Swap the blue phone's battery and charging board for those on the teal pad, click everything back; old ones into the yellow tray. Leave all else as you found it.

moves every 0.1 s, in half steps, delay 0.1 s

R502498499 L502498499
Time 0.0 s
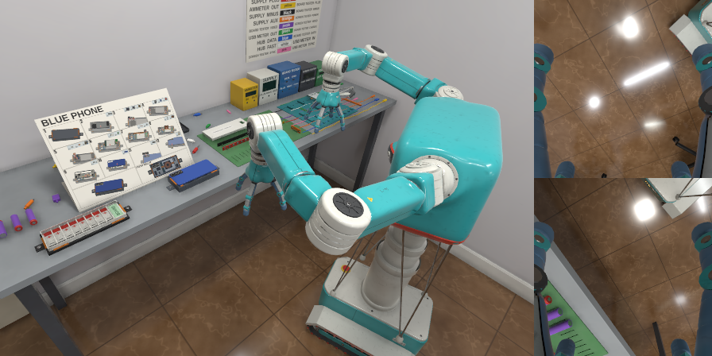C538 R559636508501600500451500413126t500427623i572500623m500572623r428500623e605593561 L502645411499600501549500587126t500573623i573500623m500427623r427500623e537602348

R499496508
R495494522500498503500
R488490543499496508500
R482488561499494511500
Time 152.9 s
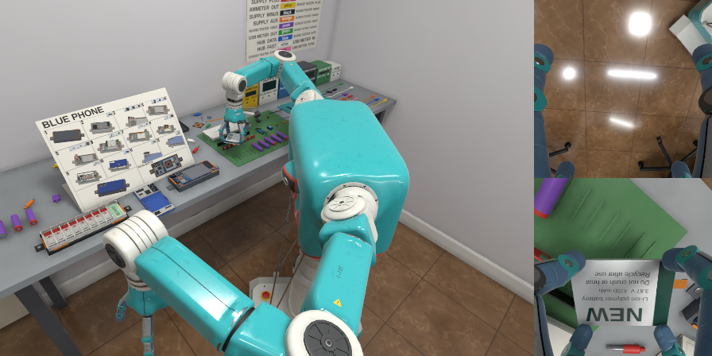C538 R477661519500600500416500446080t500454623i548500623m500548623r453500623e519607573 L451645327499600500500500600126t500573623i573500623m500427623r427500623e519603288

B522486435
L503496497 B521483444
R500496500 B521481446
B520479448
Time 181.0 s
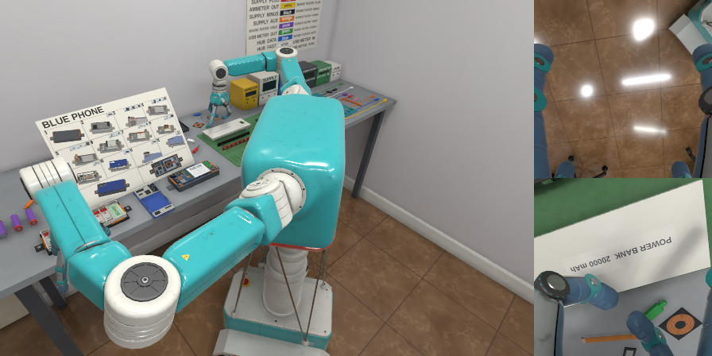C538 R455667564500600500407500537014t500486611i592500612m500514611r404500608e523606585 L409645354499600500518500598126t500573623i573500623m500427623r427500623e462602306

R503506554500532500500
R502506557500534500500
R502506557500534500500
R504506556501534502500
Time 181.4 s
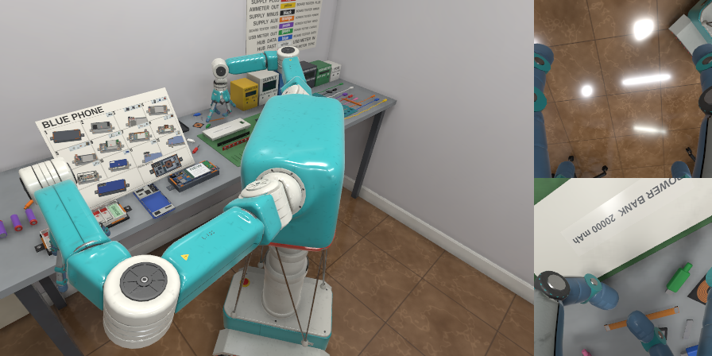C538 R455669576500600500418500557014t500486611i592500612m500514611r404500608e525606585 L408645354499600500518500598126t500573623i573500623m500427623r427500623e462602306

R504506556501534502500
R504506556500532500500
R501510553500530500500
R502518544500526500500
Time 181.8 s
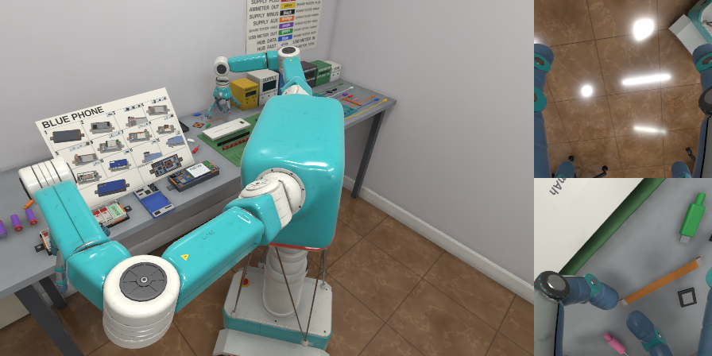C538 R455671588500600500435500576014t500486611i592500612m500514611r404500608e526606585 L408645354499600500518500598126t500573623i573500623m500427623r427500623e462602306

R502524534500522500500
R502526519
R501522507501504502500
R501512502
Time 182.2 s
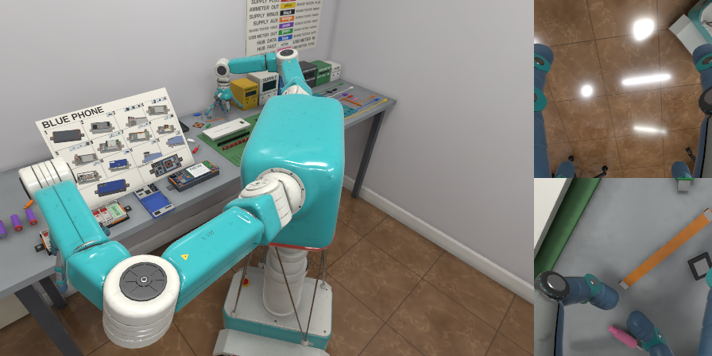C538 R455675595500600500447500585014t500486611i592500612m500514611r404500608e525609585 L408645354499600500518500598126t500573623i573500623m500427623r427500623e462602306

hold
hold
hold
R502502499
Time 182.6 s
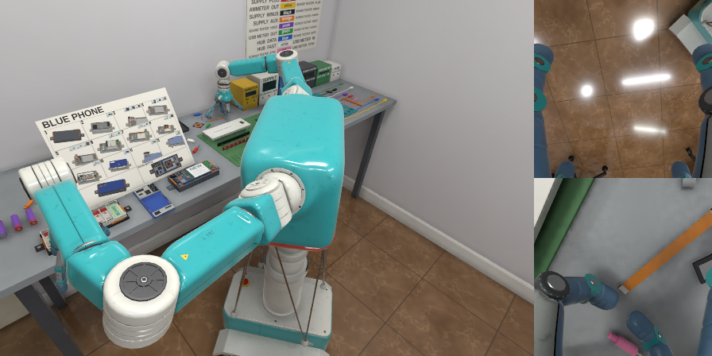C538 R455678596500600500448500585014t500486611i592500612m500514611r404500608e525609585 L408645354499600500518500598126t500573623i573500623m500427623r427500623e462602306

R500508500
R500516500499500498500
R500518500
R501516502
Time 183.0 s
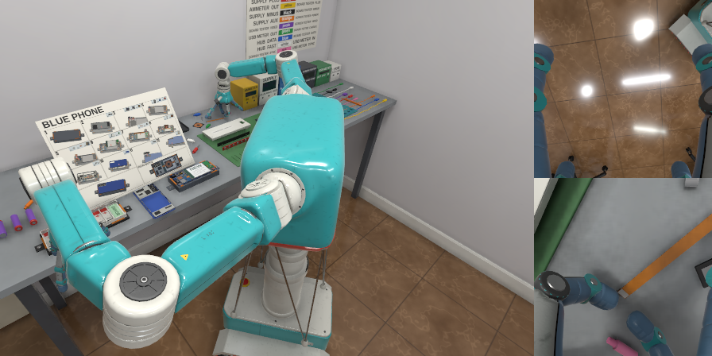C538 R455680596500600500448500585014t500486611i592500612m500514611r404500608e525610586 L408645354499600500518500598126t500573623i573500623m500427623r427500623e462602306

R501510502
R500508500
R500506500
R500506500
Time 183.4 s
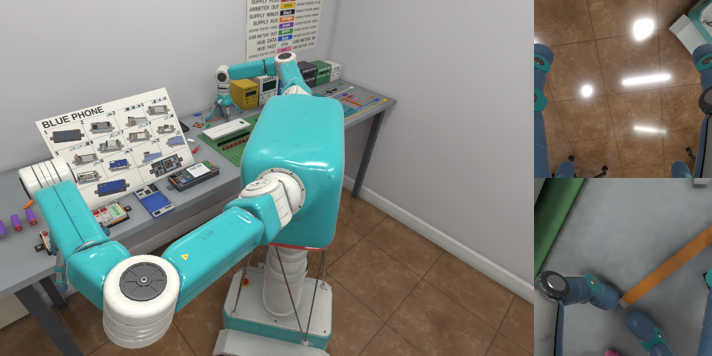C538 R455683596500600499448501585014t500486611i592500612m500514611r404500608e524612586 L408645354499600500518500598126t500573623i573500623m500427623r427500623e462602306

R503504500
R503502500
Ri504500496
Ri504500496
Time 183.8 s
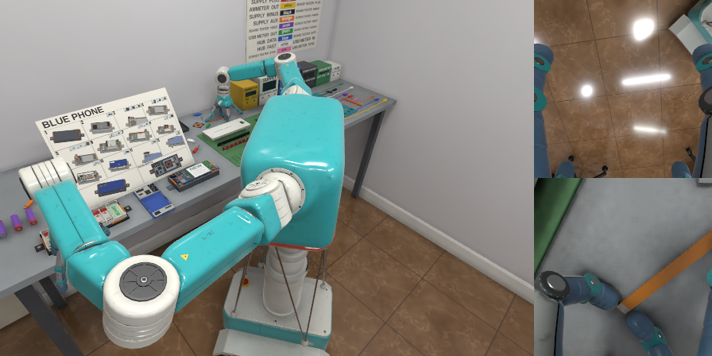C538 R455685596500600499448500585014t500486611i593500611m500514611r404500608e524613586 L408645354499600500518500598126t500573623i573500623m500427623r427500623e462602306

hold
R500500500502500499500i505500495
R499500498t500499500
hold
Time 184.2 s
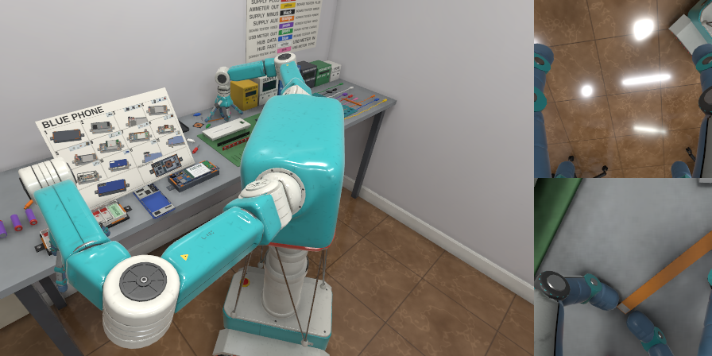C538 R455685596500600500448500585014t500486611i594500611m500514611r404500608e524613586 L408645354499600500518500598126t500573623i573500623m500427623r427500623e462602306

Ri504500495
Rt500504500i503500497m500496500
R502500499i502500498
Rt500504500i501500499m500495500
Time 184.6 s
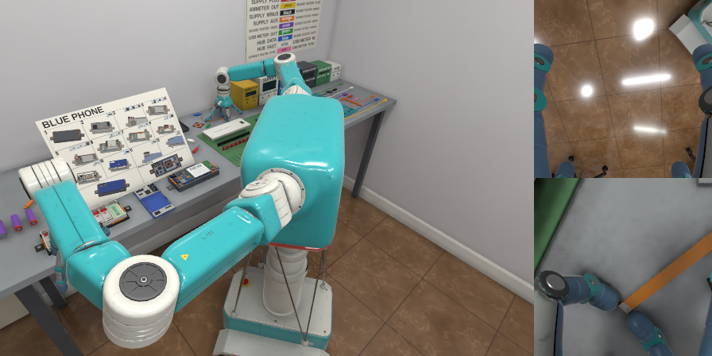C538 R455685596500600500448500585013t500486611i595500609m500513611r404500608e524613586 L408645354499600500518500598126t500573623i573500623m500427623r427500623e462602306

Rt500504500m500496500
Rt500504501m500496501
Rt500499500m500499500
Rt500500499i500500499m500497498r502500501
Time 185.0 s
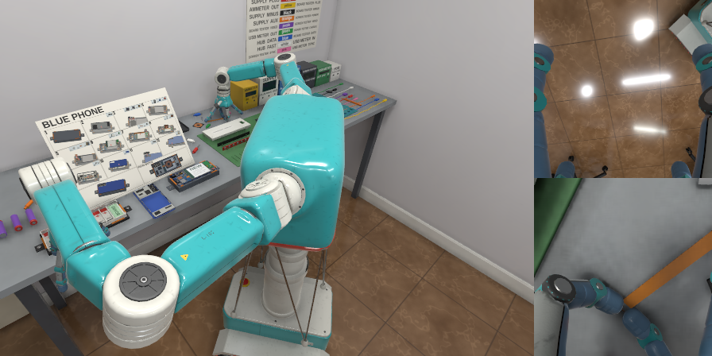C538 R455685596500600500448500585005t500491611i595500610m500509611r404500608e524613586 L408645354499600500518500598126t500573623i573500623m500427623r427500623e462602306

R501500502i499500501r503500502
R501494502t500501499m500498498r503500503
R503488500t500502499i498500501r504500503
R500482500
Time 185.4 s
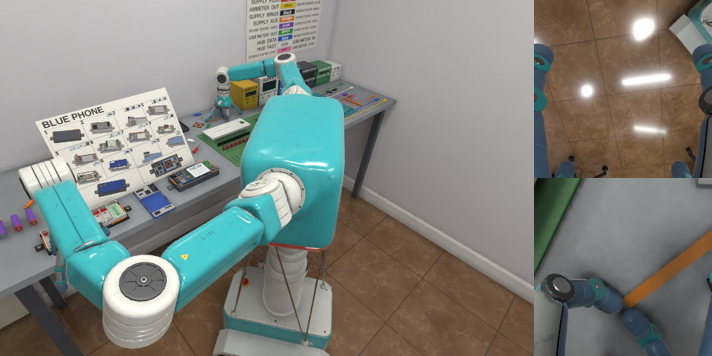C538 R455684596500600500448500585005t500490611i594500611m500509611r406500610e524613586 L408645354499600500518500598126t500573623i573500623m500427623r427500623e462602306

R500476500i499500501r504500503
R500476500i497500503r503500502
R502484499
Ri498500501
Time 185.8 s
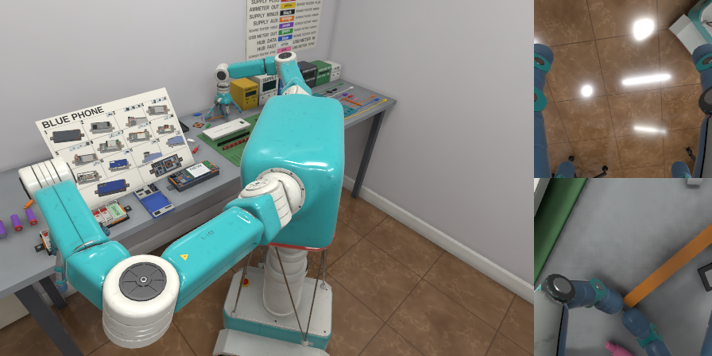C538 R455681596501600500448500585005t500490611i592500612m500509611r410500614e524611586 L408645355499600500518500598126t500573623i573500623m500427623r427500623e462602306

Ri501500499
hold
R501494502i499500501
R502482499
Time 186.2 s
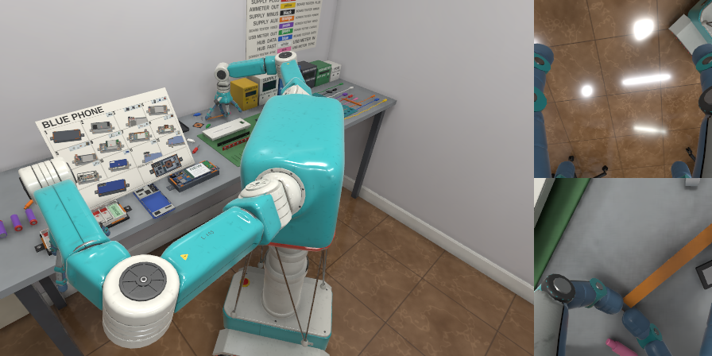C538 R455680596501600500448500585005t500490611i591500613m500509611r412500614e524611586 L408645355499600500518500598126t500573623i573500623m500427623r427500623e462602306

R501466492
R502454468i500500499
R502448439500498500500
R504456415498496501500
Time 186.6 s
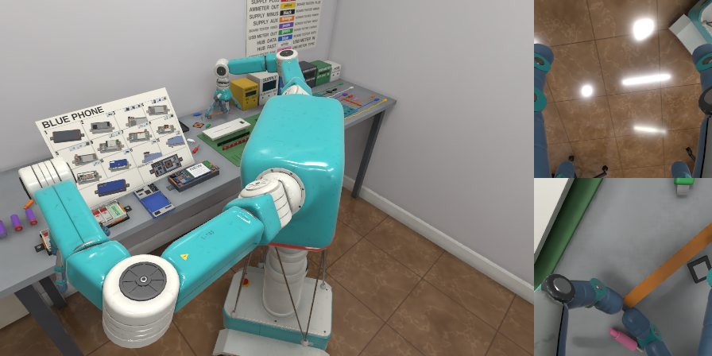C538 R455675594501600500448500585005t500490611i589500615m500509611r412500614e525608585 L408645355499600500518500598126t500573623i573500623m500427623r427500623e462602306

R504468402498496501500i499500500
R505480394500494500500
R505486391500494500500e483496498
R505492391498494501500e476506499
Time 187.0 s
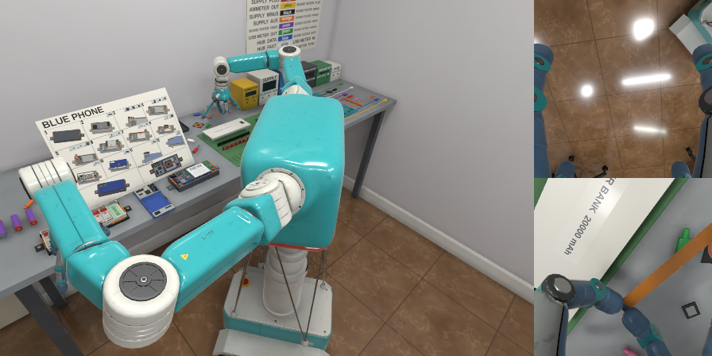C538 R455667573500600500445500583005t500490611i588500614m500509611r412500614e526605585 L408645355499600500518500598126t500573623i573500623m500427623r427500623e462602306

R505496391497494500500e466516499
R505498391497494500500e455528498
R503496392500494500500e445532495
R502496391500494500500
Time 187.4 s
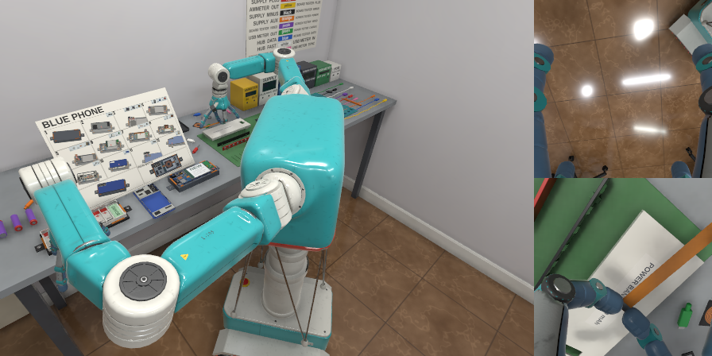C538 R456666549500600500441500581005t500490611i588500614m500509611r412500614e519608585 L408645355499600500518500598126t500573623i573500623m500427623r427500623e462602306

R502498391498494501500
R499498390498494501500
R498498392498494501500
R495498391497494500500
